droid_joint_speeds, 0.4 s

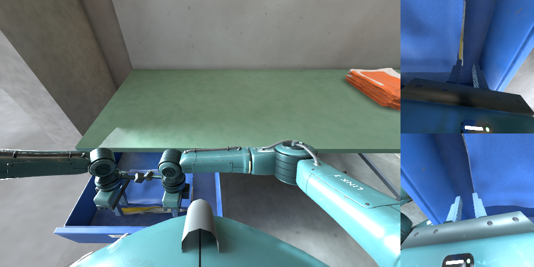R joints 61 2 -95 86 74 -83 0, 305 78 727, -22 1 -97, 97 -7 -22, 26. L joints 81 58 -119 114 80 -66 -36, 309 268 728, -22 1 -98, -97 6 22, 26. Torso joints 354. Base. Head 0 45. Camera 111 0 1284, 71 0 -71, 0 -100 0

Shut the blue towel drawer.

[0.12, 0.01, 0.03, 0.13, 0.08, -0.06, 0.10, 0.77, 0.11, 0.10, 0.05, 0.13, 0.05, -0.11, 0.00, 0.76, 0.002, 0.000, 0.000, 0.000, 0.00, 0.00]
